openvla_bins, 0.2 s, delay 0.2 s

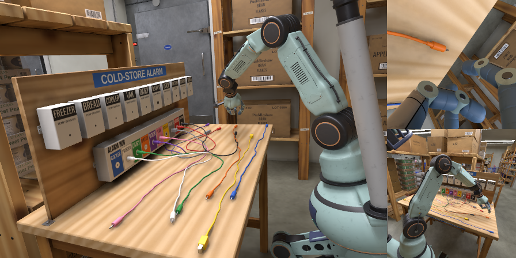R 223 -78 1360, 26 62 74, 22 -78 58, 33, tips 0 29 103, 20 12 147, -20 11 147. Base. Camera 371, -8 -96 -26

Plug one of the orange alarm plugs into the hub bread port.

129 146 133 128 134 129 60 128 128 128 128 128 128 128 128 128 128 128 128
